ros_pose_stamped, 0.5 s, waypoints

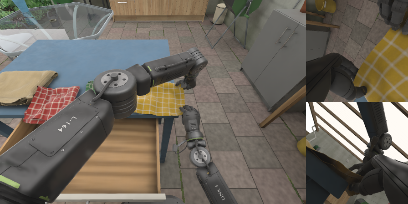R 482 -129 800, 91 10 -41, 41 5 91, 0, tips 13 31 106, 19 42 105, 4 40 106, -11 38 102, -24 40 92. L 609 -133 819, 44 51 -74, -8 84 53, 18, tips 13 -22 105, 17 -52 105, 4 -52 105, -11 -53 102, -23 -59 92. Base. Head 0 50. Camera 130 -1 1270, 64 0 -77, 0 -100 0
right_pose: {position: {x: 0.4815, y: -0.1294, z: 0.7999}, orientation: {x: 0.561, y: 0.625, z: 0.404, w: 0.364}}
right_gripper: {position: 0.0000}
right_thumb: {thumb_x: 0.0132, thumb_y: 0.0314, thumb_z: 0.1055}
right_index: {index_x: 0.0192, index_y: 0.0420, index_z: 0.1055}
right_middle: {middle_x: 0.0036, middle_y: 0.0402, middle_z: 0.1062}
right_ring: {ring_x: -0.0107, ring_y: 0.0379, ring_z: 0.1019}
right_little: {little_x: -0.0236, little_y: 0.0402, little_z: 0.0917}
left_pose: {position: {x: 0.6087, y: -0.1326, z: 0.8192}, orientation: {x: 0.026, y: 0.932, z: 0.280, w: 0.229}}
left_gripper: {position: 0.0177}
left_thumb: {thumb_x: 0.0129, thumb_y: -0.0218, thumb_z: 0.1045}
left_index: {index_x: 0.0174, index_y: -0.0518, index_z: 0.1054}
left_middle: {middle_x: 0.0038, middle_y: -0.0523, middle_z: 0.1054}
left_ring: {ring_x: -0.0106, ring_y: -0.0530, ring_z: 0.1022}
left_little: {little_x: -0.0233, little_y: -0.0595, little_z: 0.0917}
base: {forward: 0.0000, left: 0.0000, turn_left: 0.000}
head: {pan: 0.000, tilt: 0.871}

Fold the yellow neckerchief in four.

right_pose: {position: {x: 0.4815, y: -0.1289, z: 0.8000}, orientation: {x: 0.562, y: 0.626, z: 0.402, w: 0.363}}
right_thumb: {thumb_x: 0.0140, thumb_y: 0.0509, thumb_z: 0.0979}
right_index: {index_x: 0.0170, index_y: 0.0327, index_z: 0.1016}
right_middle: {middle_x: 0.0041, middle_y: 0.0332, middle_z: 0.1025}
right_ring: {ring_x: -0.0106, ring_y: 0.0381, ring_z: 0.1016}
right_little: {little_x: -0.0235, little_y: 0.0401, little_z: 0.0917}
left_pose: {position: {x: 0.6101, y: -0.1380, z: 0.8151}, orientation: {x: 0.025, y: 0.935, z: 0.271, w: 0.229}}
left_gripper: {position: 0.0000}
left_thumb: {thumb_x: 0.0130, thumb_y: -0.0313, thumb_z: 0.1046}
left_index: {index_x: 0.0174, index_y: -0.0413, index_z: 0.1055}
left_middle: {middle_x: 0.0038, middle_y: -0.0416, middle_z: 0.1056}
left_ring: {ring_x: -0.0106, ring_y: -0.0434, ring_z: 0.1023}
left_little: {little_x: -0.0233, little_y: -0.0497, little_z: 0.0917}
base: {forward: -0.0002, left: -0.0001, turn_left: 0.000}
head: {pan: -0.003, tilt: 0.871}
